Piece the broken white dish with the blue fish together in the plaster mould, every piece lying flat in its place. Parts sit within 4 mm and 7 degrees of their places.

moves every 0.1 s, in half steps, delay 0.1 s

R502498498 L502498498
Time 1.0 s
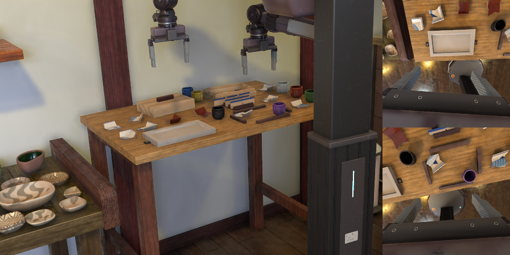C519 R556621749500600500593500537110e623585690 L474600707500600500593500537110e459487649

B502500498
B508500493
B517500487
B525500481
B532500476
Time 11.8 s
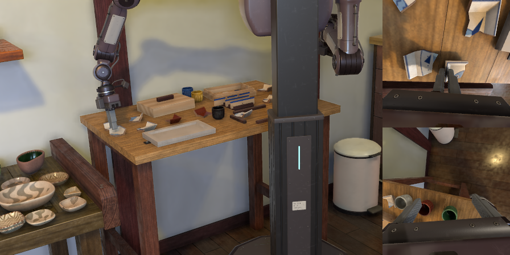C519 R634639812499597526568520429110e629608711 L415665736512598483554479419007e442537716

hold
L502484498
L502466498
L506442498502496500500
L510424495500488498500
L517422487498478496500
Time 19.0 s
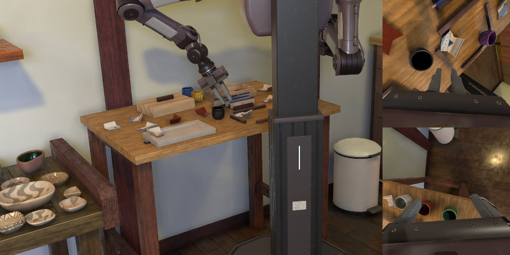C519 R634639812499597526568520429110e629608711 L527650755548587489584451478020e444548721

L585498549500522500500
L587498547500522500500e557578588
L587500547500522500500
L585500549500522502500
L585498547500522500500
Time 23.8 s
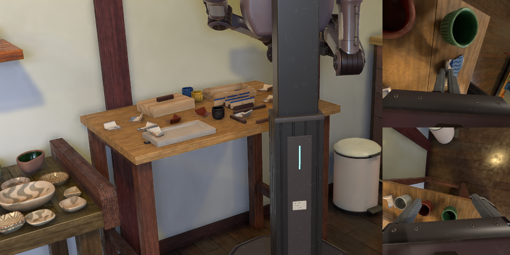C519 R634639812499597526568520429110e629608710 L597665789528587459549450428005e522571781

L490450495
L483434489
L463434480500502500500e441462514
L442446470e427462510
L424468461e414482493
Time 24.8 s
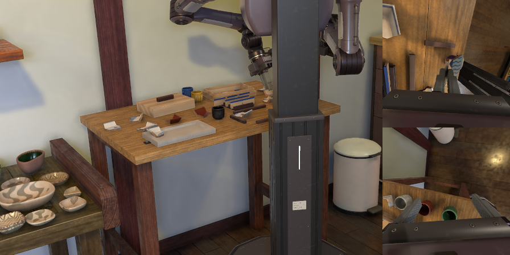C519 R634639812499597526568520429110e629608710 L567647775527587459548451427005e486563778

L411500453500504500500e427480456
L411500453
L411500455
L411500453
L409500452500502502500
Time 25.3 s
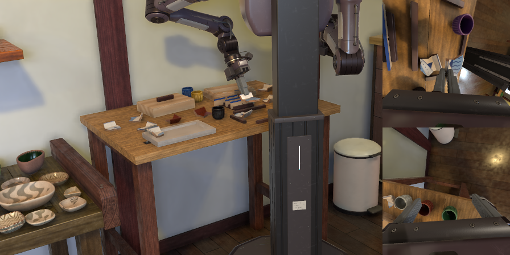C519 R634639812499597526568520429110e629608710 L541647762527587459546451426005e464558763

L409500454
L411498455500502500500
L413498453500502500500
L413500453
L413500455500502502500
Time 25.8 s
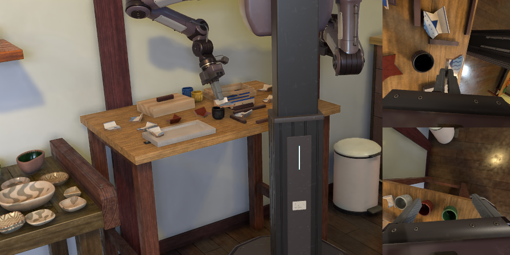C519 R634639812499597526568520429110e629608710 L516647750526587459545451425005e449550743

L411500455
L411500453500502500500
L413498453500502500500
L413498455500502502500
L413500455500502502500
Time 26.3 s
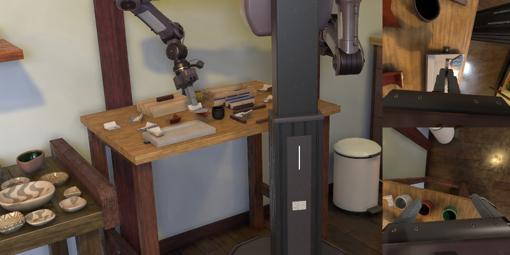C519 R634639812499597526568520429110e629608711 L490647738525587458544451424005e442540722

L413504455500502500500
L422512459500502500500
L436520464500502502500
L455530475500502502500
L475534486
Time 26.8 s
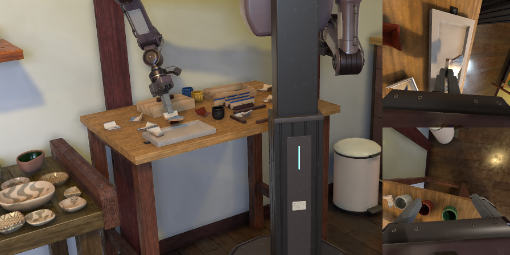C519 R634639812499597526568520429110e629608711 L468651727524587458543451424005e442533711

L490528495
L500516498500502500500
L502506498
hold
hold
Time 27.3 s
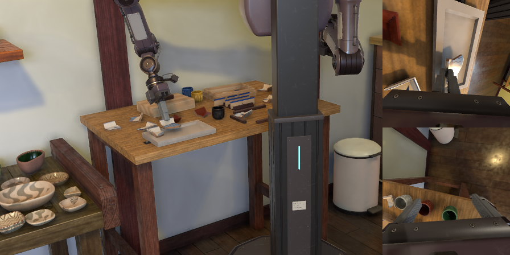C519 R634639812499597526568520429110e629608711 L466657726524587457542451423005e442536714

hold
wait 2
L504498500
L506498500
hold
hold
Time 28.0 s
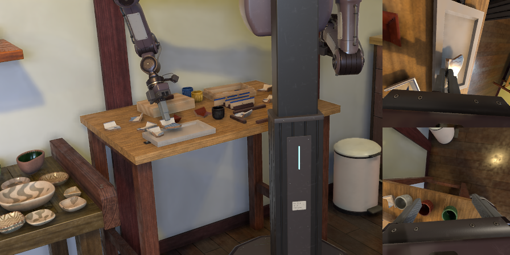C519 R634639812499597526568520429110e629608711 L467657727524587457542451423005e442536714

hold
L502508498
L502516496500500502500
L498516494
L492514494
L494510494
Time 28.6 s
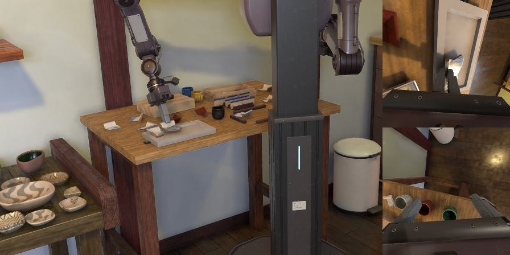C519 R634639812499597526568520429110e629608711 L466660726523587457542452423005e442537715

L496506494
L498504496
L500502498500500500510
L500500498500500500506
hold
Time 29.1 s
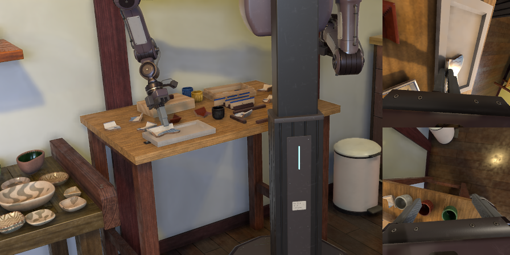C519 R634639812499597526568520429110e629608711 L465662725523587457542451423005e442538716

hold
L502498498
hold
hold
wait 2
L500490502
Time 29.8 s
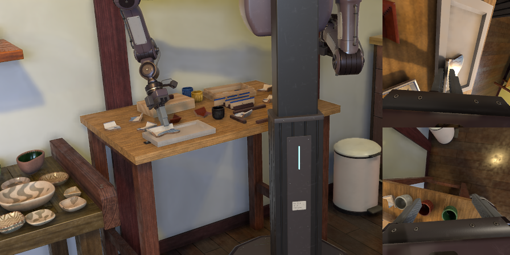C519 R634639812499597526568520429110e629608711 L465662725523587457542451423011e442538716

L498478508502500500508
L493464516502504500500
L489454521504510500500
L486454525508520500500
L486462527510528499500
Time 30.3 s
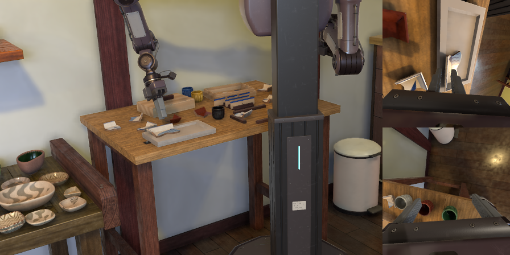C519 R634639812499597526568520429110e629608711 L462653730521589459538454420019e442535713

L486476527512532499500
L486490525512532501500
L488498525512534501500
L491500523510534501500
L491498523508534500500
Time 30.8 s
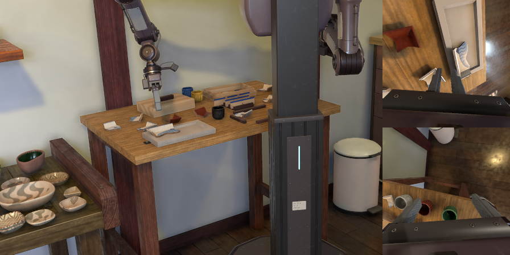C519 R634639812499597526568520429110e629608711 L459649737509593464510463408019e442533711

L489498523508534500500
L489498523508534502500
L489498523508534502500
L489498523508536502500
L491498523506536504500
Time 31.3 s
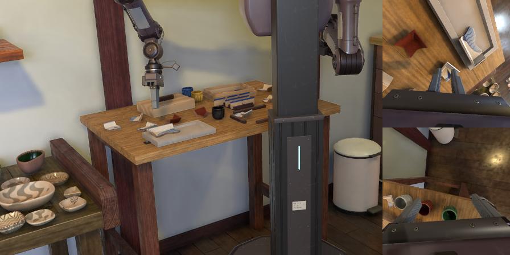C519 R634639812499597526568520429110e629608711 L455649745497595470479470407019e442534713

L491498523504534504500
L489498523504534504500
L489498523504534504500
L489498521504536504500
L489498521502536506500
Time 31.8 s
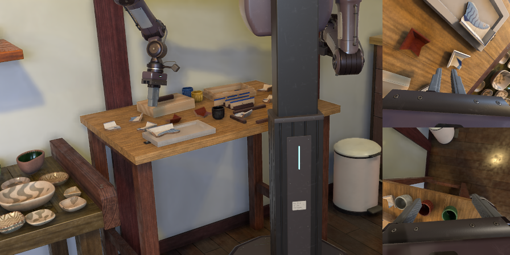C519 R634639812499597526568520429110e629608711 L452649752484596477450472418019e442535715

L491498523500534506500
L489500523500534506500
L489498523500534506500
L491498523500534508500
L489498523498534508500
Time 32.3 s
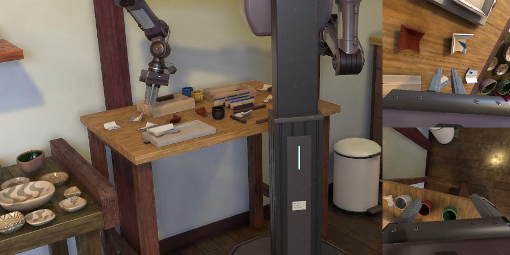C519 R634639812499597526568520429110e629608711 L448649759472595484427468440019e442537717

L489498523498534508500
L489498523498534508500
L491498521495534510500
L489500521493534510500
L491508521493534510500e503510524
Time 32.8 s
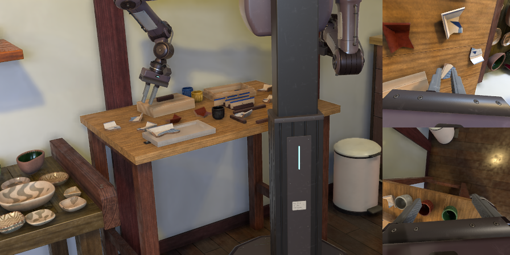C519 R634639812499597526568520429110e629608711 L445649766461592492414460468019e442539720

L491516517493532512500
L495522514495530512500
L500530502493528510500
L500522500496520506500
L500512498498510504500
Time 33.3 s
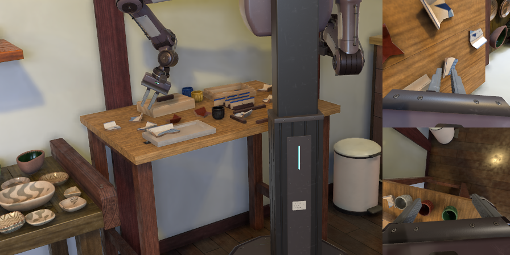C519 R634639812499597526568520429110e629608711 L443656769451587499413451496019e443542726

L502504498500504502500
hold
hold
L492514508500500500500
L481530515
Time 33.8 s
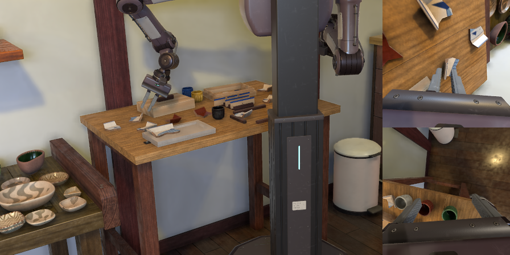C519 R634639812499597526568520429110e629608711 L442657770450587500413450499019e443543727

L481532513
L486526507
L490516501500500500500
L496506500
L500500498
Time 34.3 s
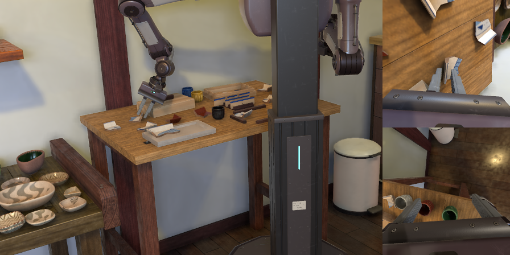C519 R634639812499597526568520429110e629608711 L438665773450587500413450499019e445547730

hold
L502498498500500500481
hold
hold
L502498498
hold
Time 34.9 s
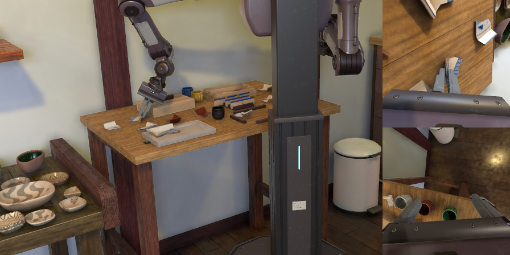C519 R634639812499597526568520429110e629608711 L438665773450587500413450499006e445547731

hold
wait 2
L502486498
L502472498
L502450496502496498500
L506432494502488496500
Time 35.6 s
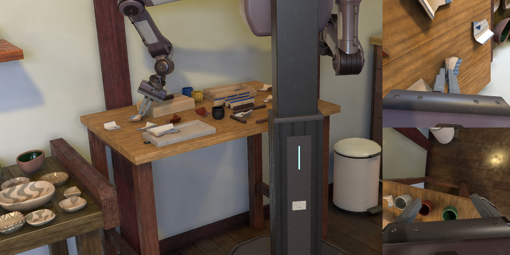C519 R634639812499597526568520429110e629608711 L438662773450587500413450499005e444545729

L513434489504480494500
L517448483506472492500
L523468477507468490500
L528486476507468488500
L528496474505466490500
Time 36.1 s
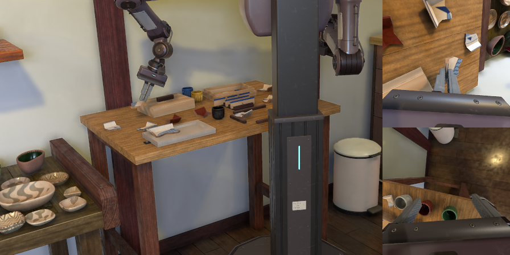C519 R634639812499597526568520429110e629608711 L441648769457590494412457479005e442539722

L528498474505466490500
L530498474504466492500
L530498472504466492500
L528498474502466492500
L528498474502466492500
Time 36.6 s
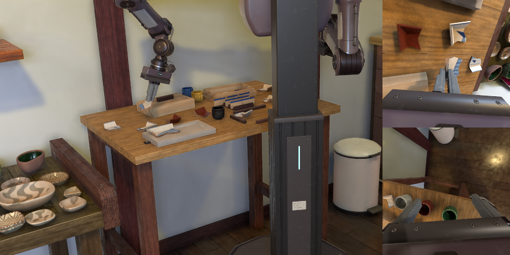C519 R634639812499597526568520429110e629608711 L449647762468594486421466449005e442538719

L530500474500466494500
L530500472500466494500
L528498474500464494500
L528498474498464494500
L530498474498466494500
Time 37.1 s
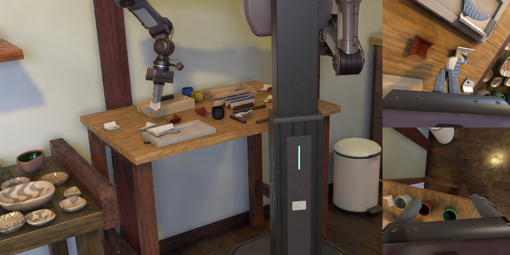C519 R634639812499597526568520429110e629608711 L456647755481596479441471425005e442537717

L530498472498466496500
L528498472496466496500
L528498474494466496500
L528498474494464498500
L528498474494464498500
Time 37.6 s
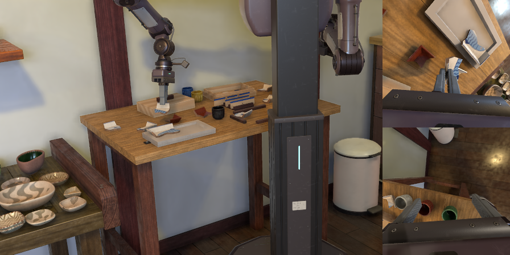C519 R634639812499597526568520429110e629608711 L464647748493596471467471410005e442536716

L530498474494466498500
L530498472492466498500
L530498472492466500500
L528500474492466500500
L528500474490466499500
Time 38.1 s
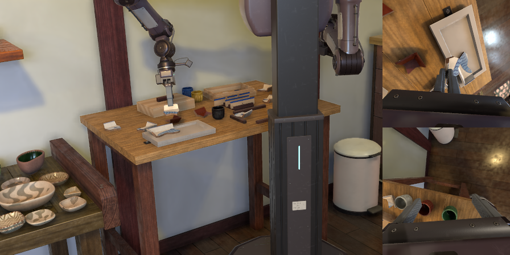C519 R634639812499597526568520429110e629608711 L471647740506593465499465406005e442535714

L528502474488466499500
L526510475488468499500
L521520479488468499500
L515530487488470501500
L510536493490472501500
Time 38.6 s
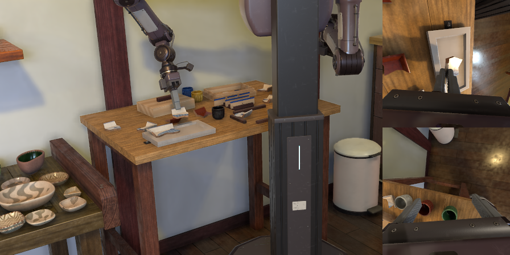C519 R634639812499597526568520429110e629608711 L478650734519589458528455415005e442536715

L506528496492480502500
L502516496496490502500
L502506498
L502500498500498500500
hold
